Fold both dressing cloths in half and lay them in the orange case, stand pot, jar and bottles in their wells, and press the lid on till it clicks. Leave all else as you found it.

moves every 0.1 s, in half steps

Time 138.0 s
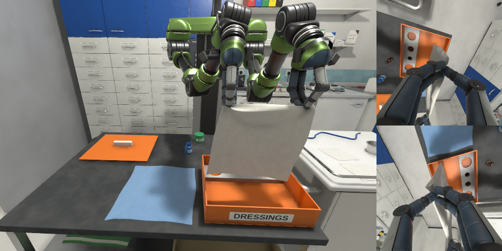C523 R528528357500598479521520596000t500488642i512498644m488497644e512532449 L576528355499598479514480403000t500513642i512504644m488503644e583538445

R497540452492500500500 L501530452492500500500
R496554430488498500500 L500542430488500500500
R496568412484498502500 L500552414484500500500
R495572408484498502500 L501556408482500501500
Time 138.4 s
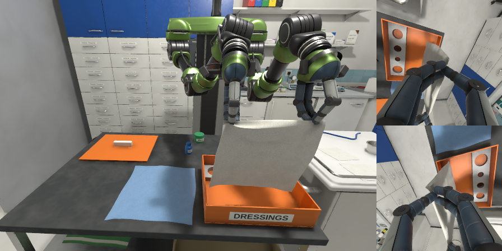C523 R528537344499596473519527594000t500488642i512498644m488497644e511532449 L576535343499596473514474405000t500513642i512504644m488503644e584537445

R496568418484498502500 L502552418484502500500
R496558436486500500500 L502546436486502500500
R497550468 L501542468
R498546498496500500500 L502540498496500500500
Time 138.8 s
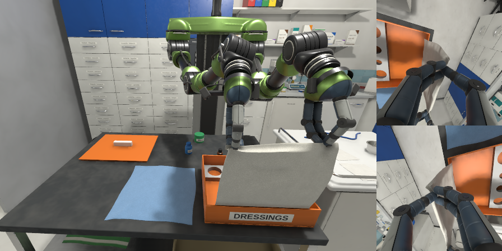C523 R528546334499594467519533593000t500488642i512498644m488497644e510529447 L576543333499594467513467406000t500513642i512504644m488503644e584535444

R497548526502498500500 L503544526502500500500
R499550544506498500500 L503548544506500500500
R500556562510498500500 L504554562510502500500
R500564574514498502500 L504562574514502498500
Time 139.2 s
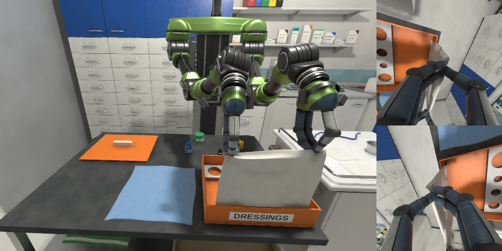C523 R528554341500595470518530594000t500488642i512498644m488497644e509537451 L576551340499596470512471405000t500513642i512504644m488503644e585543448

R500576584516498502500 L504574586516502498500
R500588588518498501500 L505586592518502497500
R501598592518498499500 L505596596518502499500
R501602594518498499500 L505602598518502499500
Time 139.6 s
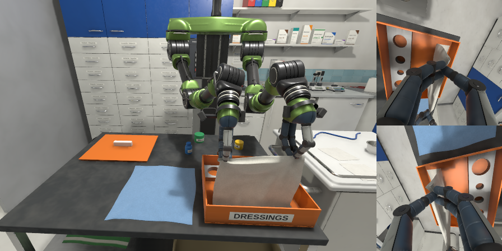C523 R529569355500598479516521597000t500488642i512498644m488497644e508550459 L576565355499598480511480403000t500513642i512504644m488503644e586555456

R501604594520498499500 L505604598518504499500
R501602590518496499500 L505602592518504497500
R500592566516496500500 L504592564516504498500
R499578536512498500500 L501578528512502500500
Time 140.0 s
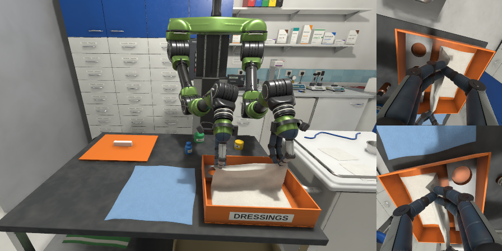C523 R529585369500599488514511598000t500488642i512498644m488497644e507562469 L577581368500599489509489401000t500513642i512504644m488503644e587566468

R496558490 L499560478506502500500
R495544454502500502500 L498548436
R494534432498500502500 L498540414498500500500
R494530428496498500500 L497538410496500500500
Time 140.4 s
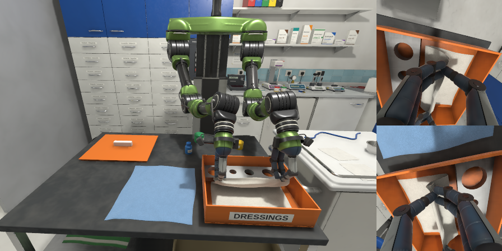C523 R529592361499599490514510599000t500488642i512498644m488497644e507559466 L576589358500600490508490401000t500513642i512504644m488503644e587563464

R494526436496498500500 L498536422
R494522446 L498532438496502500500
R495518462 L499524458
R495514478498500500500 L499518474
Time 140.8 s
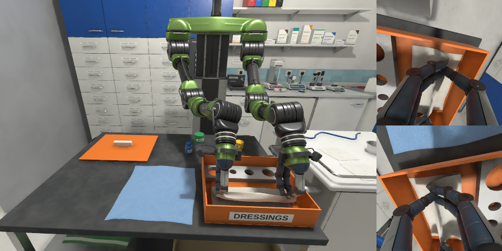C523 R528595351499599489513511599000t500488642i512498644m488497644e507551459 L576594347500599489507489401000t500513642i512504644m488503644e586555456

R498510490 L500510488
L502506496
hold
R498500504
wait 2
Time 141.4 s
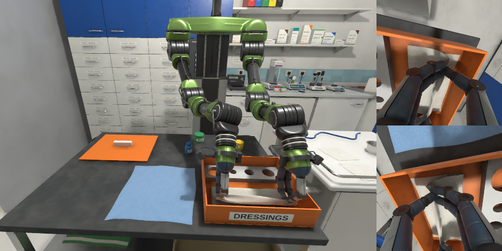C523 R528596350500599488513512598000t500488642i512498644m488497644e507549458 L576595345499599488507489401000t500513642i512504644m488503644e586553455

Rt500520490i500487492m500486492 Lt500480490i500513492m500514491
R498500502t500509497i500501498m500500498 L500498502t500491497i500499498m500500498
R498498500t500496502i500516502m500517502 L500498500t500503502i500484502m500483502
R498496498t500491503i500518502m500517502 L500496498t500509503i500479503m500483502
R498488498t500488504i500521503m500521503 L500490498t500511504i500478503m500479503
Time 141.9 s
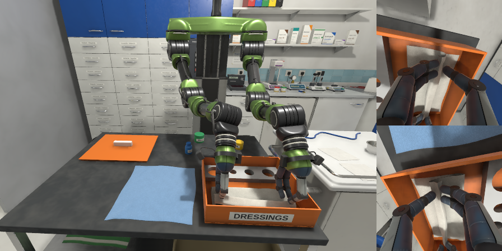C523 R528596350499599488513512598012t500483645i512512645m488512646e507549457 L576595345500599489507489401012t500517644i512488646m488489646e586553454

R500478500t500493502i500511502m500512502 L498478500498498500500t500507502i500487502m500488502
R500458504496502500500m500506501 L498460510496498500500t500502500i500495500
R498440512492502500500m500501500 L499444520492498500500m500499500
R493428524490502500500t500501500 L495434536492498500500
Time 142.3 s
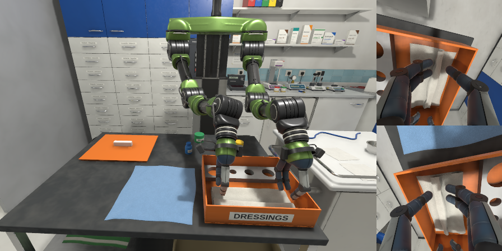C523 R528589350499599485513514598025t500478646i512520647m488520647e507549458 L576589346500599486508486401024t500521645i512480646m488480647e586554455

R481426537492502500500 L485432550492498500500
R461444553498504498500 L464446565498500500500
R440464568506504498500 L444464576504502500500
R424484582512504500500 L424482582510502500500
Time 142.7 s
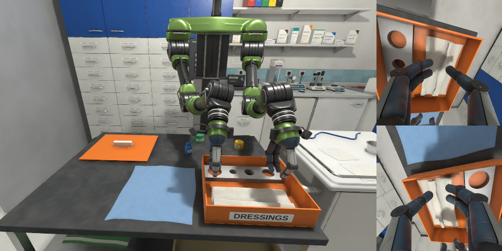C523 R521580359500599485516515598024t500479646i512520647m488520647e504556463 L570580357499599484508485402024t500521645i512480646m488480647e584560461

R414494588514502500500 L416492586514502500500
R411498593516502500500 L411498591516504500500
R411500593518502499500 L411500591518504499500
R413500590518504499500 L412500588518504497500
